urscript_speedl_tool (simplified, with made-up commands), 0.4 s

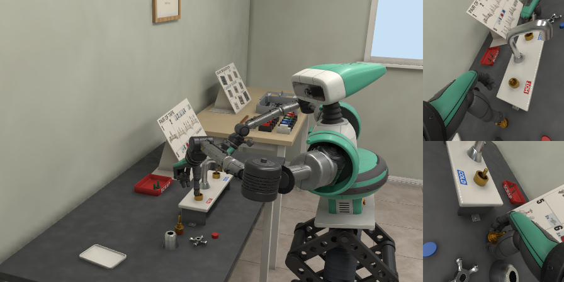R 59 791 1820, 0 100 0, -89 0 -45, 22, tips 14 28 124, 24 65 125, 6 64 125, -10 43 56, -22 42 51. L -59 667 1431, 0 100 0, 49 0 -87, 60, tips 15 -4 125, 23 -78 125, 6 -81 125, -10 -41 65, -22 -39 60. Base. Camera 812, 1 33 94, 100 -2 0

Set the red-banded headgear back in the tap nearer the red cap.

right: speedl(in_tool([0.000, 0.000, 0.000, 0.00, 0.00, 0.00]), a=5)
right: rq_move(236)
right: set_thumb([0.000, 0.000, 0.000])
right: set_index([0.000, 0.000, 0.000])
right: set_middle([0.000, 0.000, 0.000])
right: set_ring([0.000, 0.000, 0.000])
right: set_little([0.000, 0.000, 0.000])
left: speedl(in_tool([-0.119, 0.083, 0.071, 0.01, 0.00, 0.07]), a=5)
left: rq_move(136)
left: set_thumb([0.000, -0.012, 0.000])
left: set_index([0.000, 0.000, 0.000])
left: set_middle([0.000, 0.006, 0.000])
left: set_ring([0.000, 0.000, 0.000])
left: set_little([0.000, 0.000, 0.000])
set_base([0.000, 0.000, 0.000])
